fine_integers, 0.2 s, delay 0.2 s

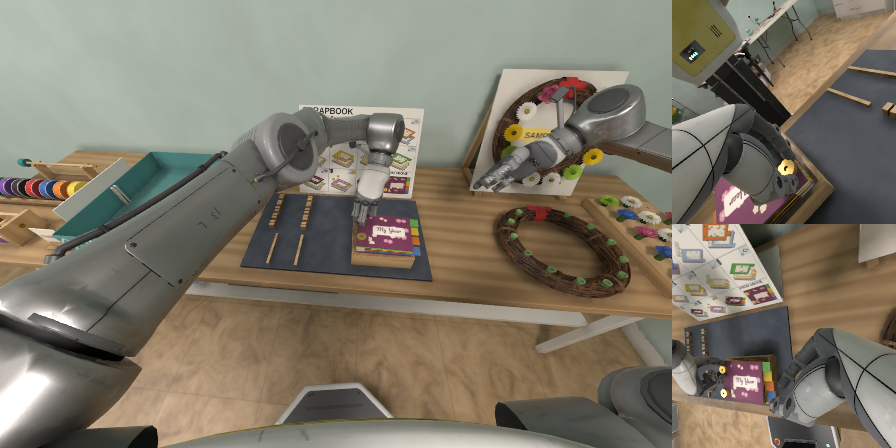R 544 -375 236, -38 86 -35, 57 -8 -82, 5, tips 16 35 135, 17 66 135, 7 47 80, -11 44 71. L 582 -105 101, 0 0 -100, 93 -38 0, 17, tips 16 -34 134, 26 -66 135, 7 -68 135, -11 -47 60. Base. Head -3 48. Camera 134 -8 571, 67 -3 -75, -5 -100 0
54428,-37521,23582,-17228,-8643,-605,494,1602,3545,13465,1665,6608,13538,664,4710,7991,-1071,4362,7120,58236,-10540,10066,-26051,-17507,39,1663,1585,-3407,13400,2594,-6592,13530,688,-6788,13537,-1076,-4681,6025,0,0,0,-517,8375

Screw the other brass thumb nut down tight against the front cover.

54454,-37534,23566,-17230,-8640,-605,538,1611,3545,13469,1657,6623,13525,653,4714,8005,-1069,4362,7129,58312,-10661,10634,-23414,-20873,20,1986,1562,-3169,13413,2594,-6692,13530,688,-6888,13537,-1075,-4687,6025,-1,-5,-2,-516,8374
